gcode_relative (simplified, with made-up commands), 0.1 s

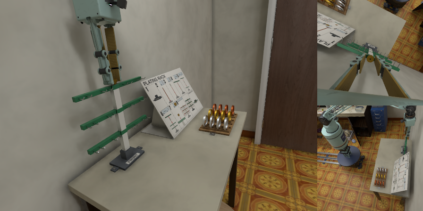R 1056 -83 331, 0 0 -100, -28 96 0, 39. Camera 622 303 404, 53 -78 -33, -84 -53 -10

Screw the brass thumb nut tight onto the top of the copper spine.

G91 G1 X0.0 Y0.0 Z0.0 A0.0 B0.0 C8.6 S39.1
